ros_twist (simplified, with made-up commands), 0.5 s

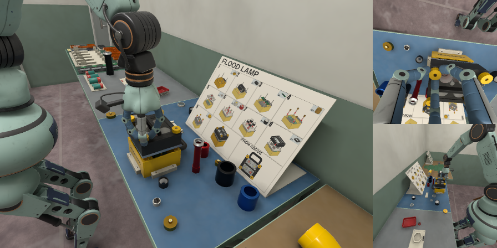R 271 -398 138, 1 1 -100, 40 92 1, 22, tips 0 -19 146, 18 9 146, -16 9 146. Base. Camera 124 -820 459, 46 71 -53, 85 -52 5

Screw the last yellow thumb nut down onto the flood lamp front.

twist: {linear: {x: -0.001, y: 0.000, z: 0.000}, angular: {x: 0.01, y: 0.01, z: -2.08}}
gripper: {position: 0.005}
thumb: {thumb_x: 0.000, thumb_y: 0.008, thumb_z: -0.003}
index: {index_x: -0.011, index_y: -0.004, index_z: -0.005}
middle: {middle_x: 0.008, middle_y: -0.004, middle_z: -0.003}
cmd_vel: {linear: {x: 0.000, y: 0.000}, angular: {z: 0.000}}
